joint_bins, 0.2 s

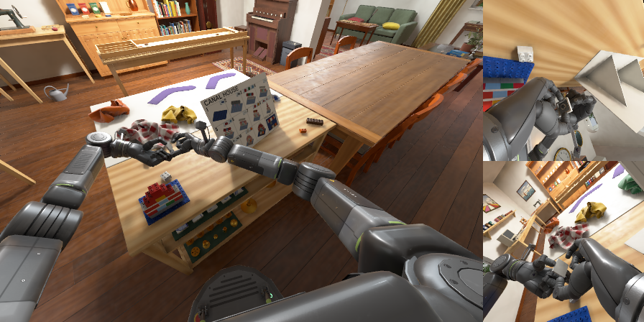R joints 59 13 -69 73 -132 17 -87, 598 142 147, 0 96 -27, 99 -3 -11, 28, tips 16 17 107, 16 77 108, 6 44 74, -10 40 66, -22 39 60. L joints 63 25 -45 36 118 -92 94, 596 137 151, 0 -96 26, 18 26 95, 16, tips 15 -25 107, 17 -67 108, 6 -45 64, -10 -42 58, -22 -41 53. Torso joints 280. Base. Head -13 46. Camera 97 -17 587, 64 -16 -75, -23 -97 1

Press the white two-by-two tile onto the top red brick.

127 124 129 125 124 128 128 74 128 128 128 128 128 128 128 128 128 128 128 128 128 128 128 128 128 128 128 128 128 128 32 128 128 128 128 128 128 128 128 128 128 128 128 128 128 128 128 128 128 128 128 128
